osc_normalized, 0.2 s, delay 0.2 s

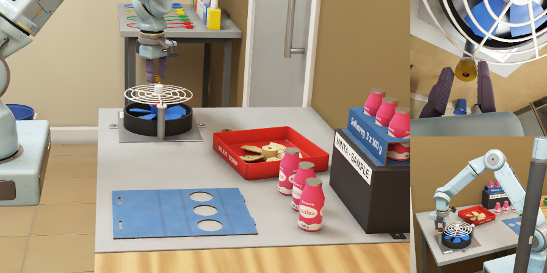R 437 340 107, 1 0 -100, -72 -69 0, 35. Base. Camera 319 -1387 572, 14 93 -34, 99 -14 4

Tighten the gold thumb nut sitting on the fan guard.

[0.003, -0.006, 0.000, 0.001, -0.006, 0.112, 0.02, 0.000, 0.000, 0.000]
